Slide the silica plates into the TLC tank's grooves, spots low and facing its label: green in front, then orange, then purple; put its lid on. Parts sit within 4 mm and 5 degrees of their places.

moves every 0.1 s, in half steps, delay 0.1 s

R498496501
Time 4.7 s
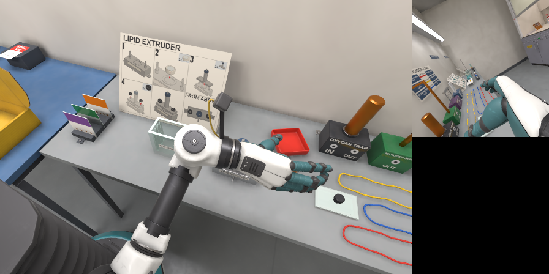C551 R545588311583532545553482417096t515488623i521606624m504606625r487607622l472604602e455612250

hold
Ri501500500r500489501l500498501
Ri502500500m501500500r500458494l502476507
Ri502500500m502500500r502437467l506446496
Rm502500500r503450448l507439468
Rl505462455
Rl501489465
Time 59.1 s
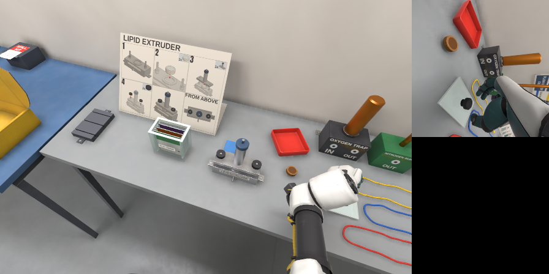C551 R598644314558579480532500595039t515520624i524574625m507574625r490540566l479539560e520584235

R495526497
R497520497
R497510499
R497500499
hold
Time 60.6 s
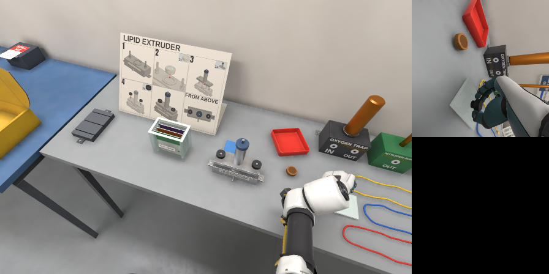C551 R598649313558579480532500595023t515527625i524565626m507565626r490540566l479539560e517587238

R496496499t501510497i499499499m499497498r500500498l500500498
Rt502516495i499496498m500495497r500500497l501500497
Ri499494498m500493497
Rt501516496i499491498m500490497r500500497l501501497
Rr500500497
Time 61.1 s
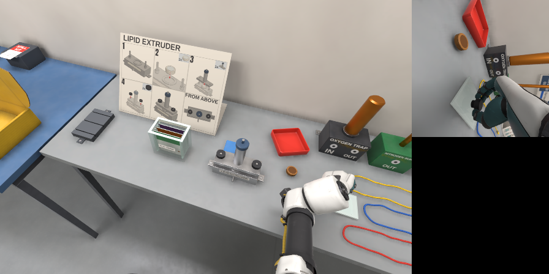C551 R598649313558579480532500595021t515529624i524566625m506566625r490540562l479539556e517587238

Rl500500498
Rt501516495r500500497l500500498
R497492497
R499472496i499493498r500501497l500501498
R498448501
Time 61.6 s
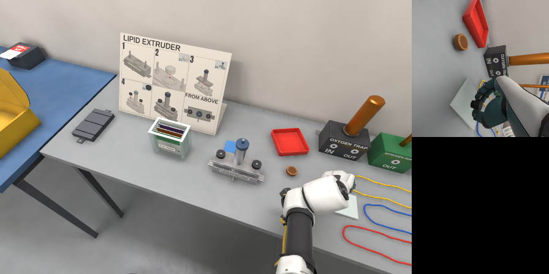C551 R598648313558579480532501595021t515529624i524565625m506565626r491540558l479540553e518586236

R492426520501498502500
R483418537t500516495r499501499l500501499
R473412558503498501500
R465412571504496501500
R454416577505496503500r500501499l500501499
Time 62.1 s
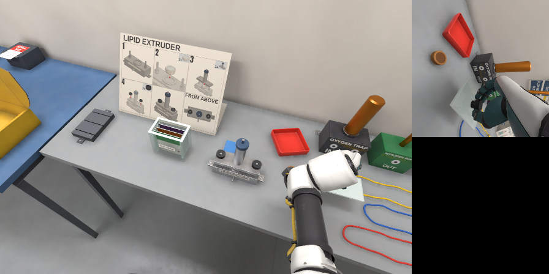C551 R593629324557580482530499595021t515529624i524565625m506565626r490542557l478541552e523579238

R448420577505496503500
R437428576504494501500
R431434576504494499500
R421444573504494499500
R416452571504494499500
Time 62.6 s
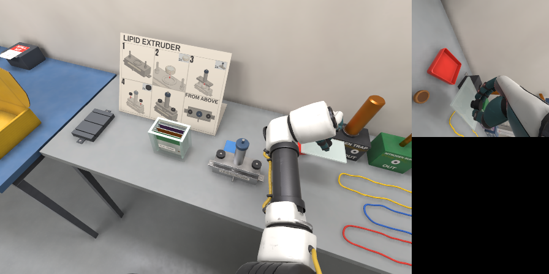C551 R578613344557581488526496596021t515529624i524565625m506565626r490542556l478542551e515582252

R409460567504494499500
R404464564501494497500
R399468557501494497500
R395470550501494497500
R394474542
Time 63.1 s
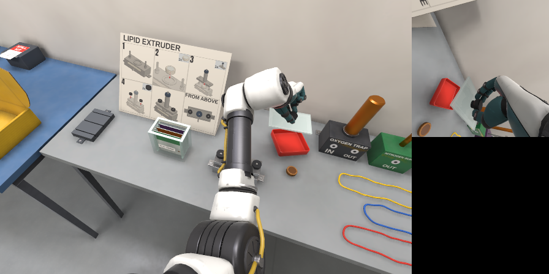C551 R554605360559580492521494598021t515529624i524565625m506565626r490542556l478542551e500588266

R391474541501496497500
R388476538
R385480535500496500500
R383482529
R386484524
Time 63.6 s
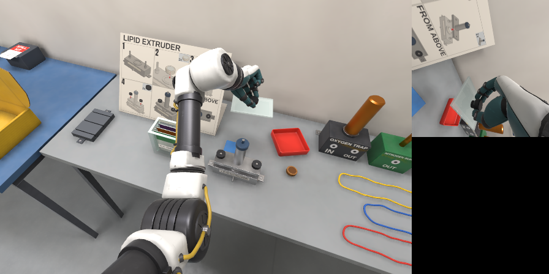C551 R526601369560580494518494598021t515529624i524565625m506565626r490542556l478542551e480592276

R382486515498502501500
R381492504
R382498494498506501500
R383502485496508501500
R385502480496508501500
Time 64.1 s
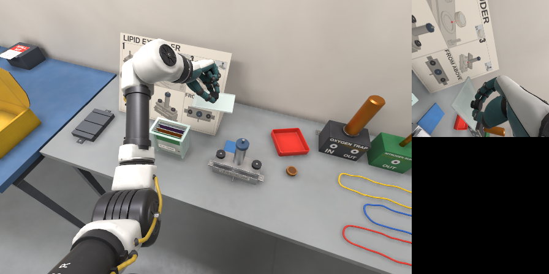C551 R496600370559580491522496598021t515529624i524565625m506565626r490542556l478542551e458595280

R397504476496508499500
R420504476496506499500
R445504481496504501500
R471500489
hold
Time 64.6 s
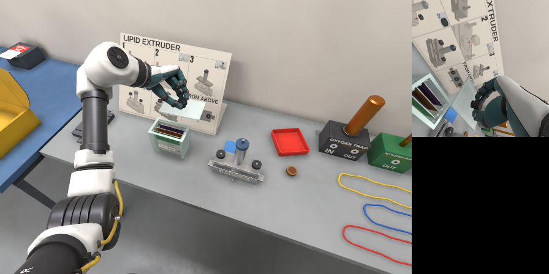C551 R478602365558580486526498597021t515529624i524565625m506565626r490542556l478542551e444596277

hold
hold
hold
R481500494500504500500
R467506490499506498500
R458512487499506498500
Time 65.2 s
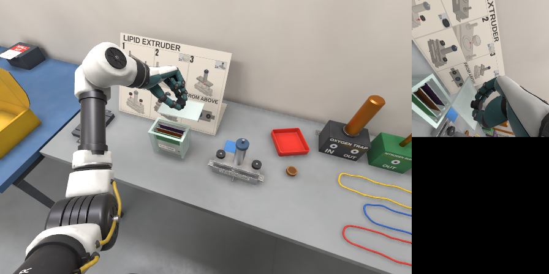C551 R476602365558580485527499596021t515529624i524565625m506565626r490542556l478542551e441596277

R457514485499508498500
R462512488
R469506489500506500500t499515496m499490496r500501500
R483500493
hold
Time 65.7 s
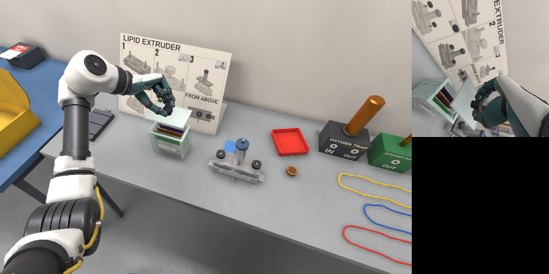C551 R467606362558580481533499595021t514529624i524565625m506565626r490543556l478542551e435596275

hold
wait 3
R499496498t501516495
hold
hold
hold
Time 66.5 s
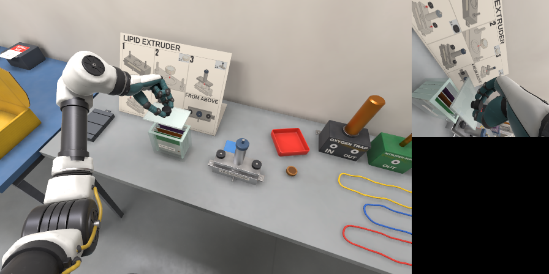C551 R467606362557580481533499594021t514528624i524564625m506565626r490543556l478542551e435596275

R497516497
R497538499501502497500
R499554498
R499550498500502500500
R497540499
R497528497
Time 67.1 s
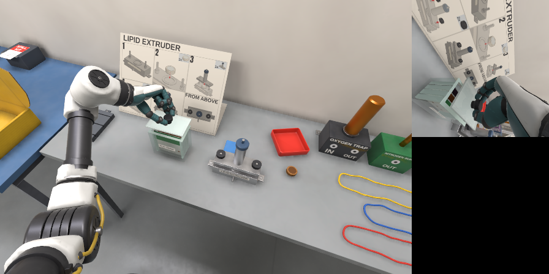C551 R467617362558579480534499594021t514528624i524564625m506565626r490543556l478542551e436599272

R497518497502500499500
R497512497
R497504499
hold
hold
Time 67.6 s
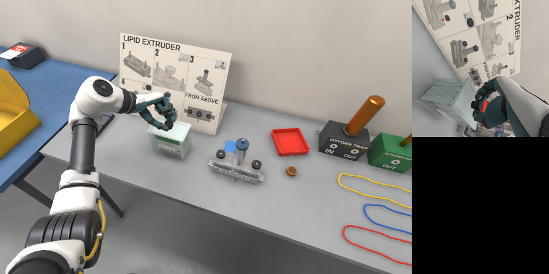C551 R467621362558579481534498594021t513528624i524564625m506565626r490543556l478542551e436600271

R499496498
hold
hold
hold
Rt503516495m500490495
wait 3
Rt501511498i499496499m500493498
Rt500503499i500499499m500498499
Rt500499500i500501500m500501500
Rt500497500i500503500m500503500
Rt500495500i500506500m500505500
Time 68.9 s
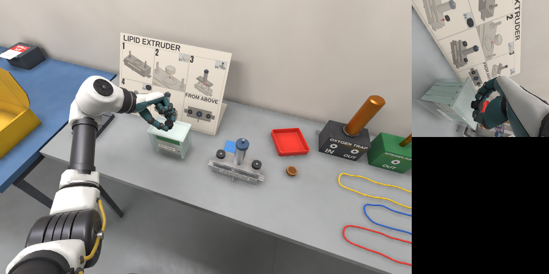C551 R467621362558579480534498594024t513527624i524566625m506566625r490543556l478542551e436600271

Rt501490500i500510500m500510500r500500503l500500503
Rt501493500i500508500m500507500r500498506l501498505
Rt501496500i500504500r500496505l501497506
Rr500498505l500499503
Rr500499504l500500502
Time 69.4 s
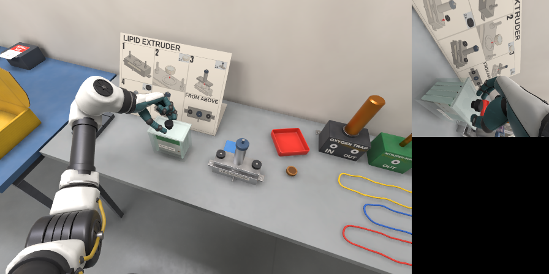C551 R467621362558579480534498594042t514518624i524575625m506575625r490540562l479540556e436600271

R497492499r500501503l500500502
R499480498r500500502
R499466498
R499456498l500500501
R497452497
